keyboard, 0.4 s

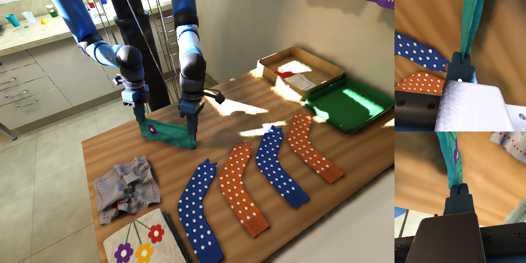R -264 504 497, -10 96 -26, -33 -28 -90, 2. L -59 504 422, -10 96 -26, 33 28 90, 2. Base. Camera 601, -7 77 63, 100 8 0

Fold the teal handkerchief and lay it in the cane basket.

R> d13 f31 w37 k9 j3 x2 L> d13 f31 w37 k8 j3 x2
